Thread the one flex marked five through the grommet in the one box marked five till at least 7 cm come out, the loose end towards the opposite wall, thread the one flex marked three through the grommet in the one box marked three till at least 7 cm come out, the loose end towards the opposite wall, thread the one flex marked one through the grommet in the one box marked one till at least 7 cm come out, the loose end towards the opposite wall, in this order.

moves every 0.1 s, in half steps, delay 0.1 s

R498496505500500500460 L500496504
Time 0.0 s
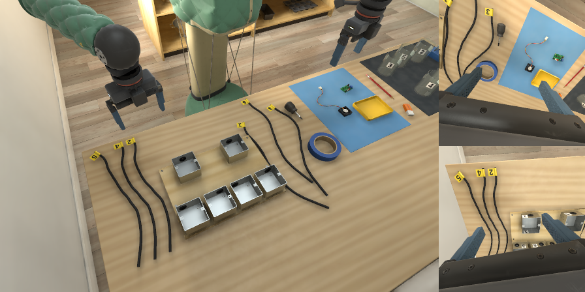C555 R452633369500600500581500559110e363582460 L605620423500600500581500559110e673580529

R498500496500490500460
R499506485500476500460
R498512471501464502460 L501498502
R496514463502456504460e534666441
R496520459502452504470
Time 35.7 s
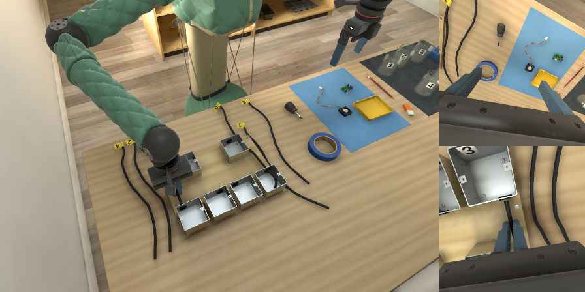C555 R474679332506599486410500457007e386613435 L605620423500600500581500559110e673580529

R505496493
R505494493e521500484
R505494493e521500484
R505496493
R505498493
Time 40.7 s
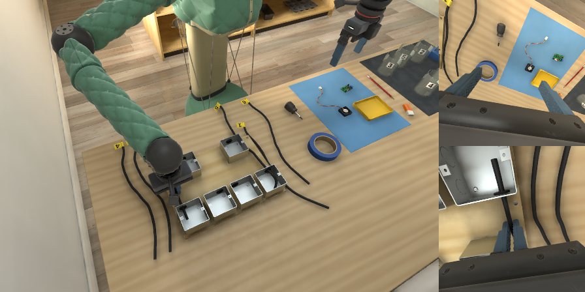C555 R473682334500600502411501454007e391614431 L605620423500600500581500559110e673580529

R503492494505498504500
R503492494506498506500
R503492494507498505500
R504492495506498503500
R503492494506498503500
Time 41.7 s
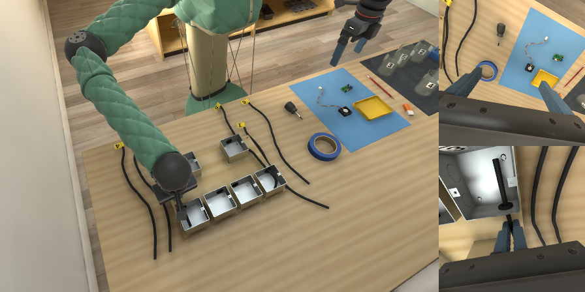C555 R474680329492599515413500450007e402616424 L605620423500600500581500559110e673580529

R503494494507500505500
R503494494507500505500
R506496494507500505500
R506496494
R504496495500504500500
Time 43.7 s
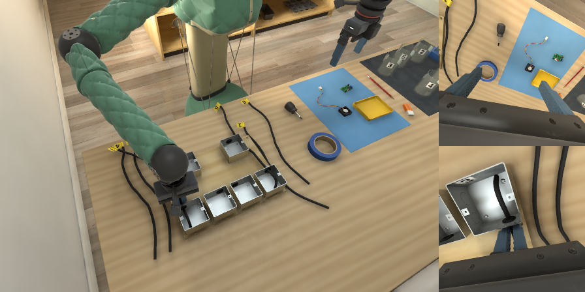C555 R478682324503600493407500464007e397616427 L605620423500600500581500559110e673580529

hold
hold
R500496500500500500519 L499496503
hold
hold
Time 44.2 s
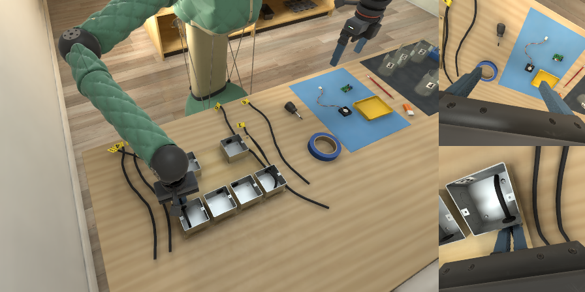C555 R478682324503600494407500464015e397616427 L605619423500600500581500559110e673580529

R499494503
hold
hold
hold
hold
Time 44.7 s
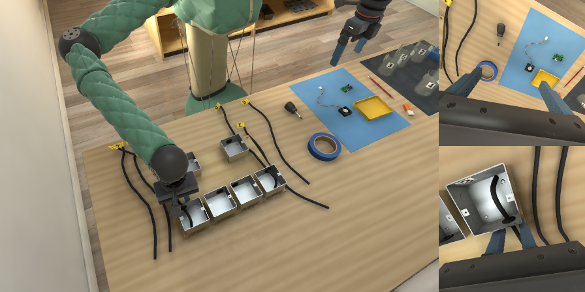C555 R478681324503600493407500464026e397616427 L605619423500600500581500559110e673580529

hold
R502492504
R500474504
R499450507
R506424511499498498500
R518410513499496498500
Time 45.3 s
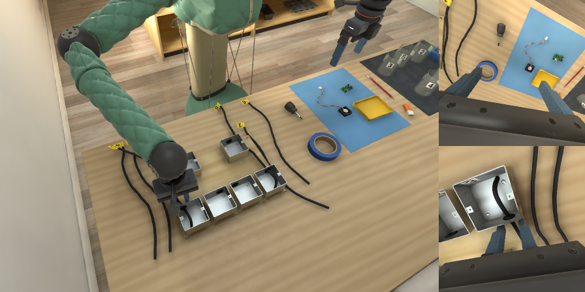C555 R478677324503600493407500464026e396614427 L605620423500600500581500559110e673580529

R550426512497492499500
R584454512496486500500e551500468
R603482510496484500500e565504461
R606492507496484497500 L501500502
R607496509495484496500
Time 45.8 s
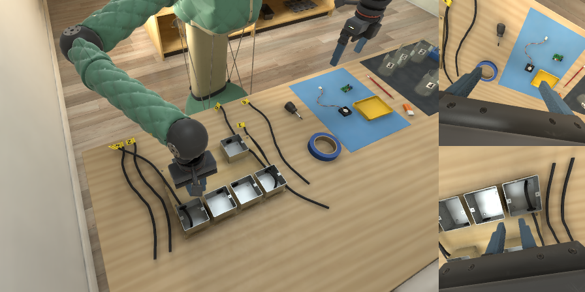C555 R493662327504599491410500456026e402612423 L605620423500600500581500559110e673580529

R605496510494484497500
R608494510494482497500 L498494505
R605494510495482496500e580508464
R606496511495482496500
R605496510494484497500
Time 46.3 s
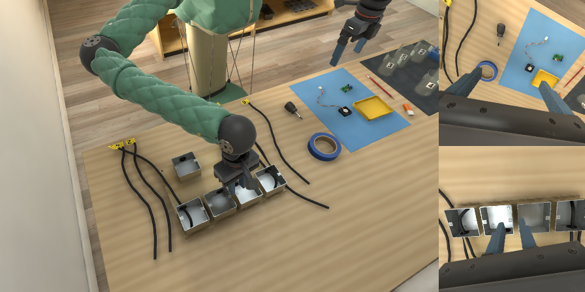C555 R522662329509599488418501442026e418614416 L605620423500600500581500559110e673580529

R608498510496484497500
R605496510496484497500
R605494510495482496500
R605494510494482494500e589512480
R604498508495484496500e593510482
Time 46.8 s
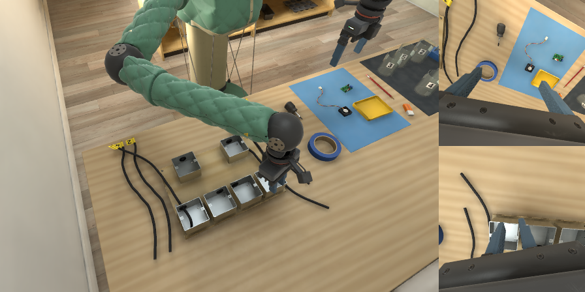C555 R550662331514598486429500430026e437617409 L605620423500600500581500559110e673580529

R600506510495484496500e595514483
R584532509495486496500e580524489
R565554506496490497500
R536560503
R515548503499498498500
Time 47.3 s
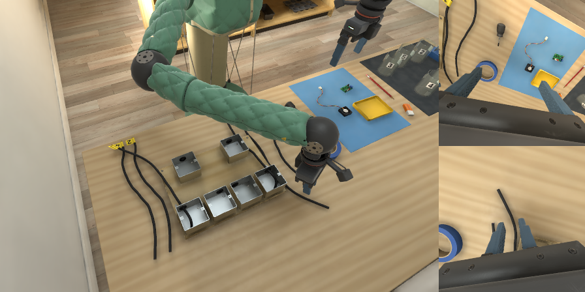C555 R574669332519597485439500421026e455620406 L605620423500600500581500559110e673580529

R499524503
hold
hold
R502496504
hold
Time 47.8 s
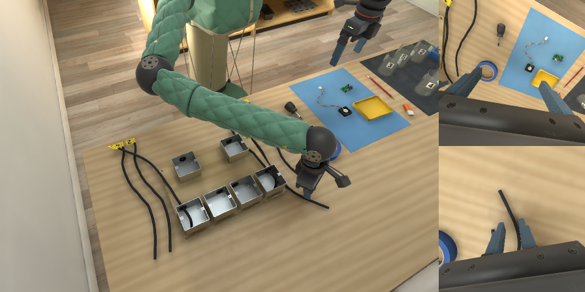C555 R576676332520597485439500420026e456623407 L605619423500600500581500559110e673580529

L501498502
hold
R499496503
hold
hold
R508510498500502500497
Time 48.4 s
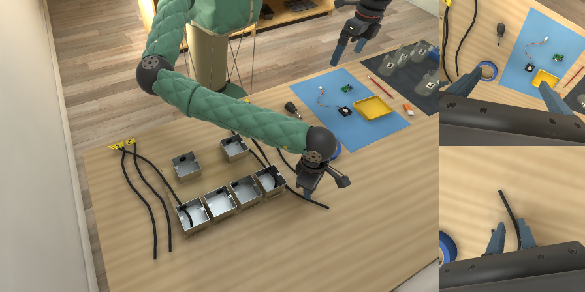C555 R576676332520597485439500421026e456623407 L605620423500600500581500559110e673580529

R517524493500504500500
R520532491
R516530491498502501500
R507526496498502501500
R501518502
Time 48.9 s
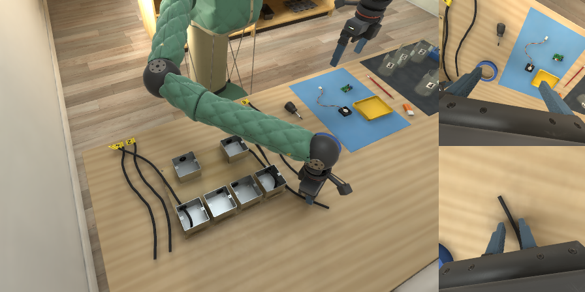C555 R580683330519597485438500422025e461626407 L605620423500600500581500559110e673580529

R500508504
hold
hold
hold
hold
hold
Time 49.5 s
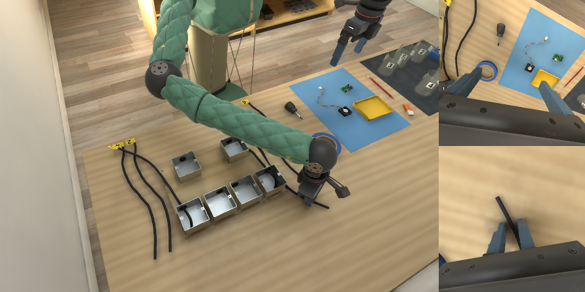C555 R580686330519597485437500422023e462627407 L605620423500600500581500559110e673580529

R501496502500500500477
hold
hold
R500496504
hold
hold
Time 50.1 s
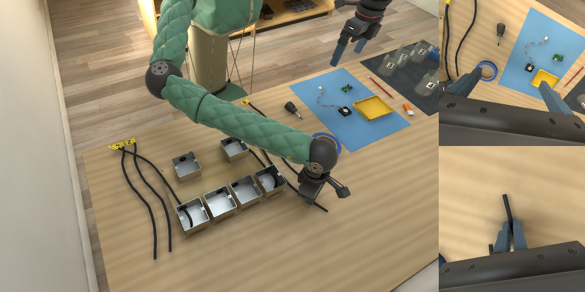C555 R580686330519597485437500422007e462627407 L605620423500600500581500559110e673580529

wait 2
R498474505
R495450507e512482496
R490420515500502500500
R482404526
R472400537500504500500
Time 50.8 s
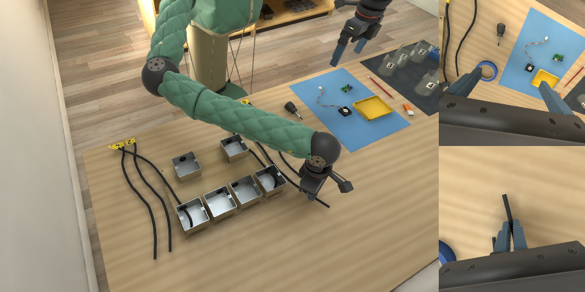C555 R579677331519597484437500422007e459623406 L605620423500600500581500559110e673580529

R468404547500504500500
R466408550501506502500e467466502
R465406553501506502500
R465404553
R465408553502504499500
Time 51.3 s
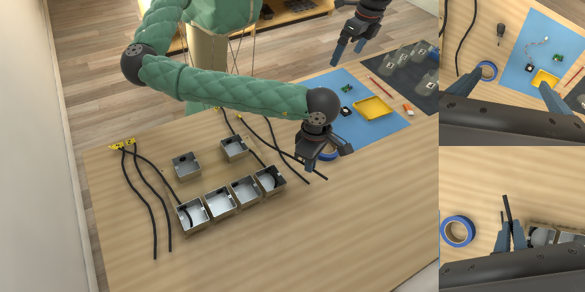C555 R570652343518597483434499425007e446613407 L605620423500600500581500559110e673580529

R465406553502506499500
R465406553501506502500
R465408553501506502500
R463406554500506500500e480470504
R456410553501506502500e474468507 Le494508489
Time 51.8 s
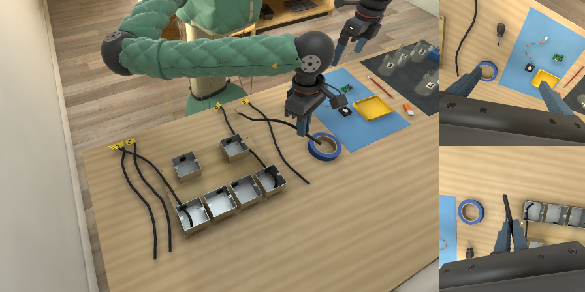C555 R560628356518597482430500429007e436605409 L605620423500600500581500559110e673580529

R450412550503506501500e469474510
R440420548502508499500e464480513
R433428545500508500500e458482516
R422434542501508502500
R414440539503510501500
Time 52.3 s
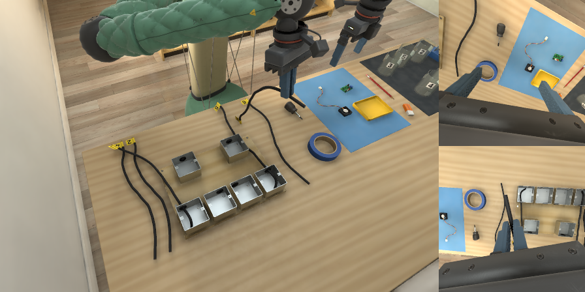C555 R546607369517597481425500433007e423598413 L605620423500600500581500559110e673581529

R410452535501510502500
R402460530501510502500
R398468525500512500500
R398478521500512500500
R394484518501510502500
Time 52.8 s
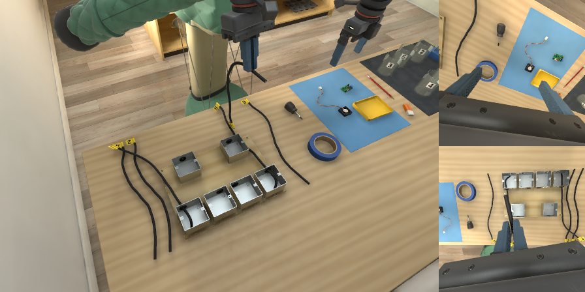C555 R521596377515597480420500441007e404596422 L605620423500600500581500559110e673580529

R393488516503510501500
R395490516502512499500
R395494516500512500500
R395504516501510502500
R398518514501510502500
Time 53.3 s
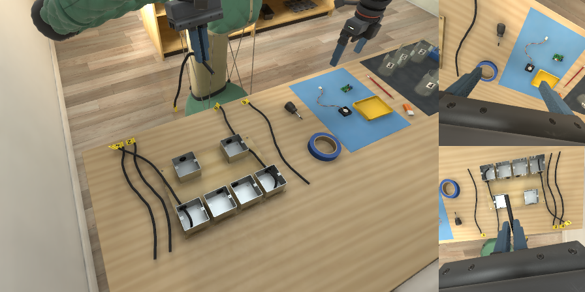C555 R492593380513597479414500449007e382597437 L605620423500600500581500559110e673581529

R406540512500510500500
R419562509500508500500
R442584506500506500500
R465594503500504500500
R482602501e477508528
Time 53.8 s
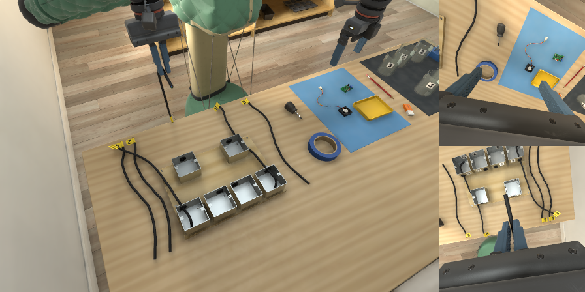C555 R469607382511597478410500456007e364600457 L605619423500600500581500559110e673581529

R495604498e486510517
R501602497
R502604499
R502608499
R503606496498502501500
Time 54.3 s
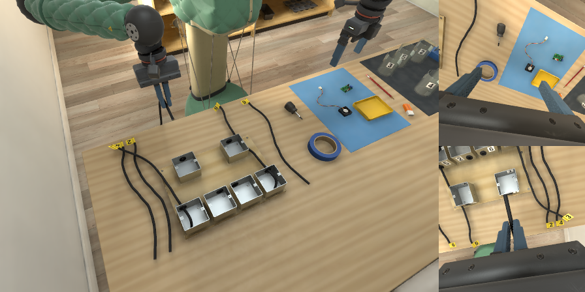C555 R467637381511597478410500457007e358601464 L605620423500600500581500559110e673581529

R504606498
R504604498500500500500
R504602498
R502598499
R502574499
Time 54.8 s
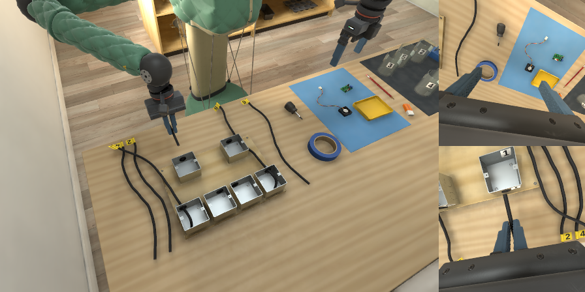C555 R468666379510597478410500457007e358601464 L605620423500600500581500559110e673581529

R502548499
R502524499
hold
hold
hold
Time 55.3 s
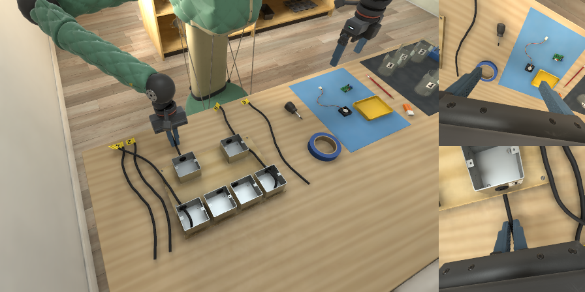C555 R468679379510597478410500457007e360602462 L605620423500600500581500559110e673581529

hold
hold
hold
R504494503
hold
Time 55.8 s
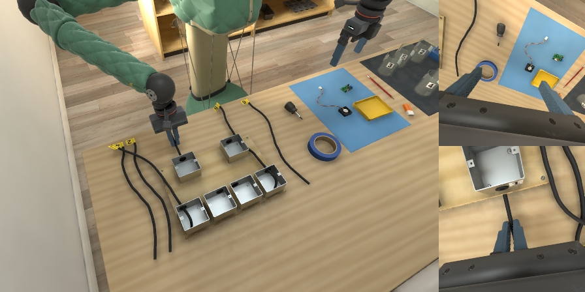C555 R468679379510597478410500457007e360602462 L605620423500600500581500559110e673581529

hold
hold
hold
hold
hold
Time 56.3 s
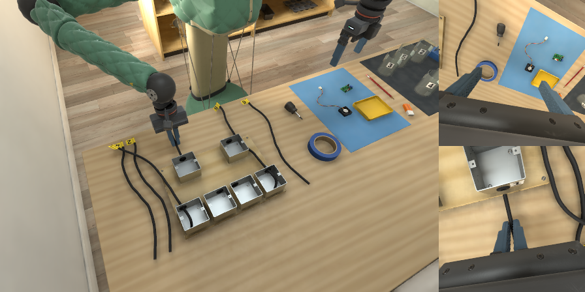C555 R468679379510597478410500457007e360602462 L605620423500600500581500559110e673581529

hold
R500496500
R503496496
R504496495
R505496493
R504496491
R504496491
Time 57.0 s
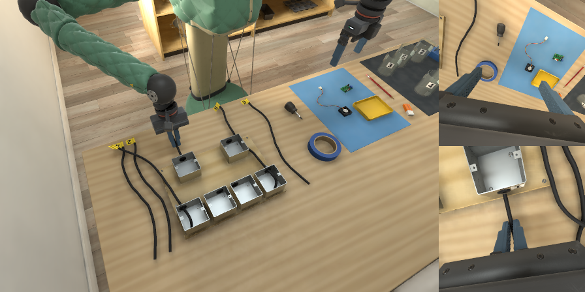C555 R469679377510597478410500457007e361602461 L605620423500600500581500559110e673581529

R505496493
R505496493
R507496492
R507496492
R505498493
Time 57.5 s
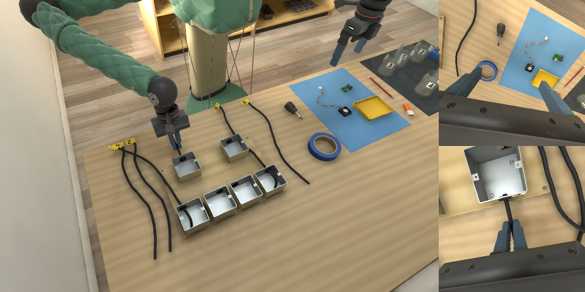C555 R470679374510597478410500457007e362603458 L605620423500600500581500559110e673581529

R504498491
R504496491
R505496493
R505496493
R505496493
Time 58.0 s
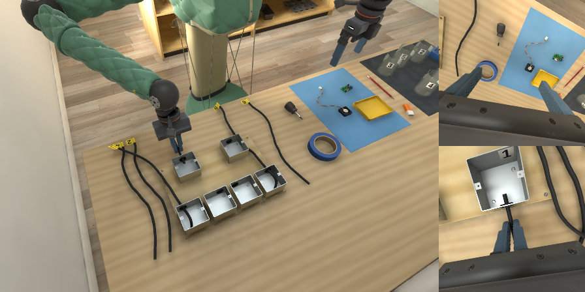C555 R472679372510597478409500457007e364604456 L605620423500600500581500559110e673581529

R506496490
R506496490
R505496493
R505496493
R505496493
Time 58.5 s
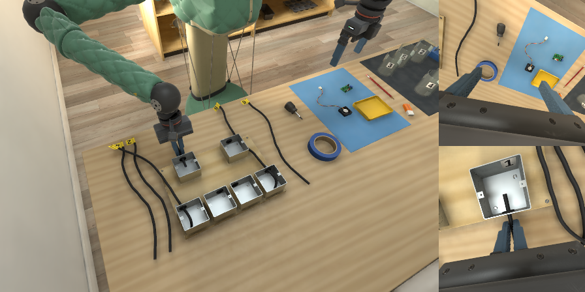C555 R473679369510597478410500457007e366605454 L605620423500600500581500559110e673581529

R503496494
hold
hold
hold
R501496502500500500519
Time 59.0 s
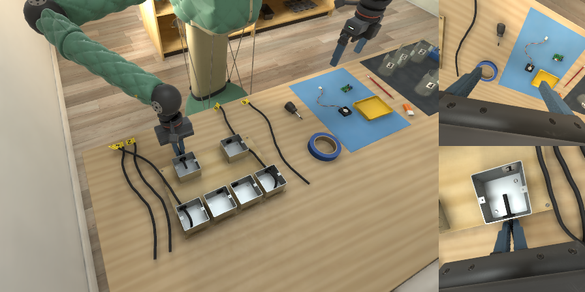C555 R474679367510597478410500457007e367605453 L605620423500600500581500559110e673581529

hold
hold
hold
hold
hold
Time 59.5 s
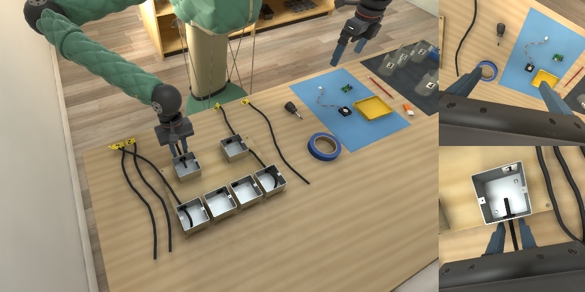C555 R474679367510597478410500457026e367605453 L605620423500600500581500559110e673581529

hold
hold
hold
hold
R493502517495500498500
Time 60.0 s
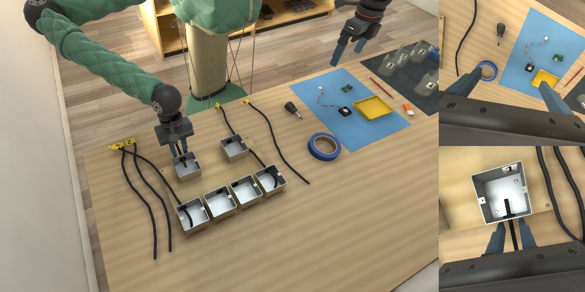C555 R474679367510597478410500457026e367605453 L605620423500600500581500559110e673581529

R486510533491500496500
R478518548487498493500
R475522554486498494500e469492544 Le492504489
R477520551488498495500e472494537
R485512535491498496500e483498523
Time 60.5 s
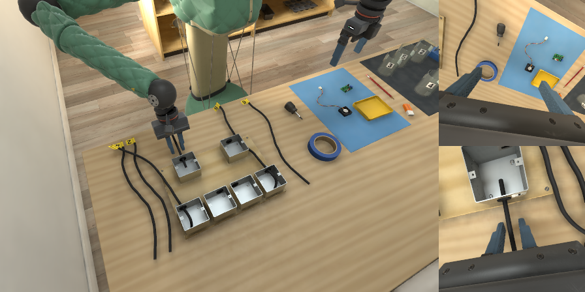C555 R469683376514594470410500457026e360602462 L605620423500600500581500559110e673581529

R493506520
R499500507499500498500
hold
hold
hold
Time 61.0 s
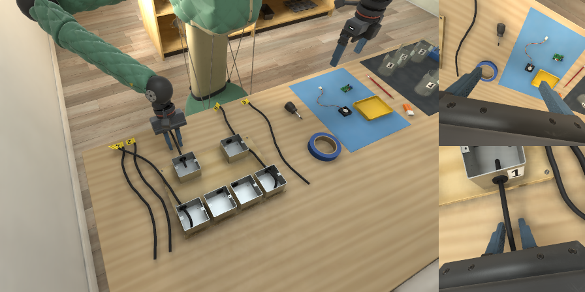C555 R467685380516593467410500456026e356601467 L605620423500600500581500559110e673580529

R500496504
hold
R498498505
hold
hold
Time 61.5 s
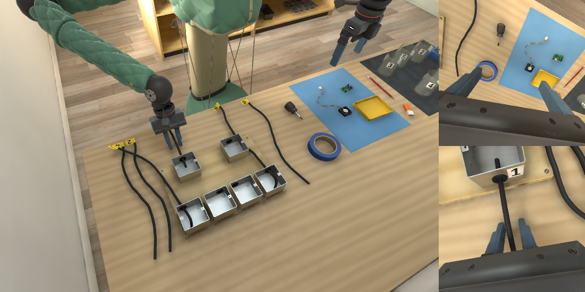C555 R467685380516593467410500456026e356601467 L605620423500600500581500559110e673580529

R501496502
hold
R501496502500500500474
hold
hold
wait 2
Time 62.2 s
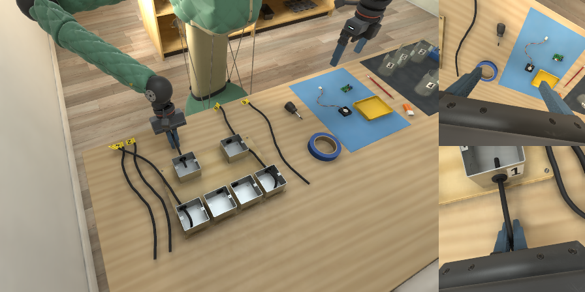C555 R467686380517593467410500456007e356601467 L605620423500600500581500559110e673580529

hold
hold
hold
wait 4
R501496502498500501511
hold
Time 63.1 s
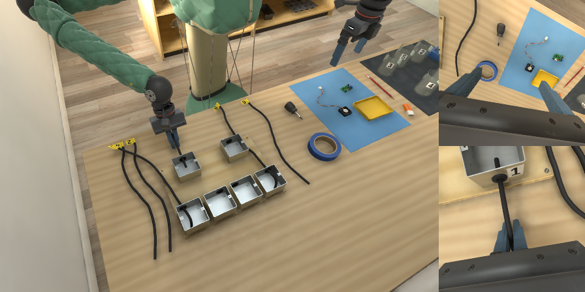C555 R467686380516593467410500456007e356601467 L605620423500600500581500559110e673580529

hold
hold
hold
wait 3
R501488502508500502500
R500480500515500508500
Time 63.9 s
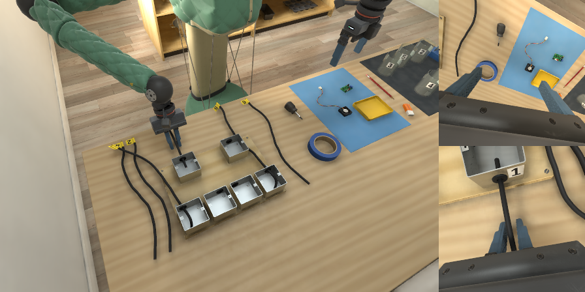C555 R467686380516593466410500456018e356601467 L605620423500600500581500559110e673580529

R503470496524500512500
R504466498528500514500
R504468498525500514500
R501476502518500508500
R501484502512500505500
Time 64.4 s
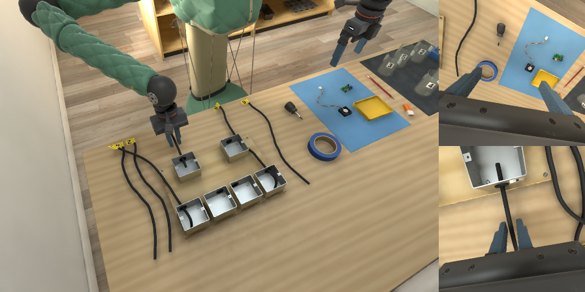C555 R468679379507599486410500456018e362603459 L605620423500600500581500559110e673580529

R499492503
L500496504
hold
R501496502498500501482
hold
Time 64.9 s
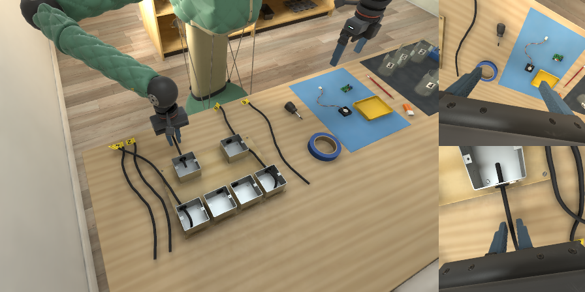C555 R468678379504600491410500456018e363604457 L605620423500600500581500559110e673580529

hold
hold
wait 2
R501498502
R503500496499500498500
R505500493
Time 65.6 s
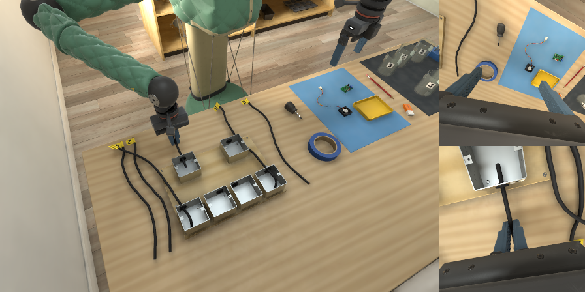C555 R468678379504599490410499456007e363604457 L605620423500600500581500559110e673580529

R505500493
R505500493497500499500
R505500493
R507500492497500499500
R506500490
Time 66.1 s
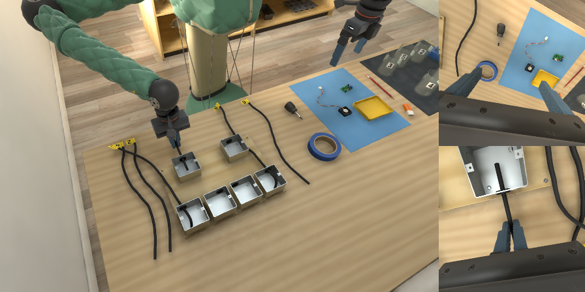C555 R469679377505599489410500456007e364604456 L605620423500600500581500559110e673580529

R504500491497500499500
R505500493
R505500493497500499500
R505498493
R505498493
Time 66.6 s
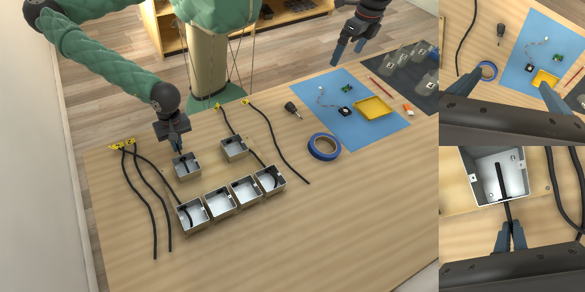C555 R470680374506599488410500456007e366605454 L605620423500600500581500559110e673580529

R507498492497500499500
R506500490
R504498491
R505498493497500499500
R506498494494500497500
